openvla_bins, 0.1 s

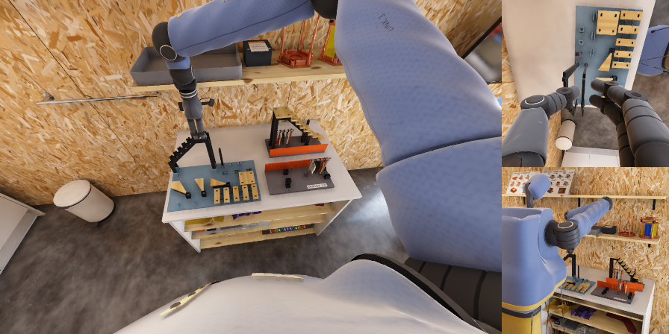R -224 -155 789, 0 59 81, 14 80 -58, 16, tips 0 -20 176, 15 19 178, -15 18 178. Head -9 52. Camera 840, 0 -62 -79

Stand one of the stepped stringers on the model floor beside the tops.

122 130 130 128 128 128 27 128 128 128 128 128 128 128 128 128 128 128
